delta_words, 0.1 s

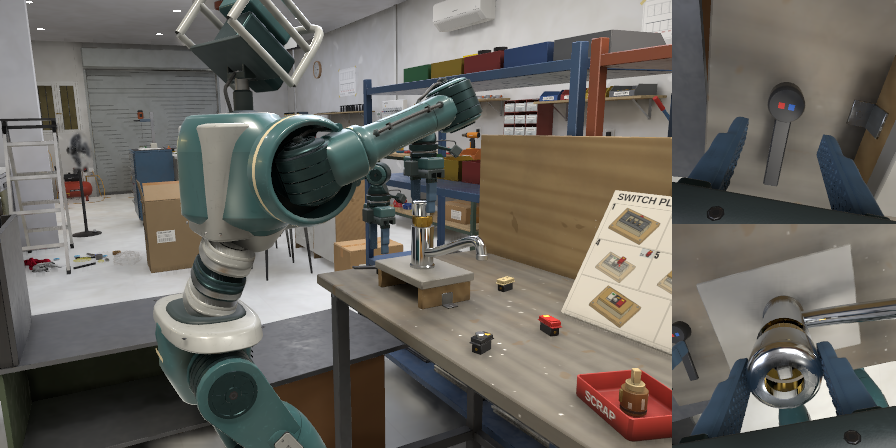R 210 209 1284, 0 100 -1, 41 -1 -91, 54. L 114 353 1463, 0 100 0, 38 0 -92, 58. Base. Camera 1232, 0 19 98, 100 3 0

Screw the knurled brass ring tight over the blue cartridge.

R right 0 tipaway 0 close 10 L down 5 ccw 2 B500500500
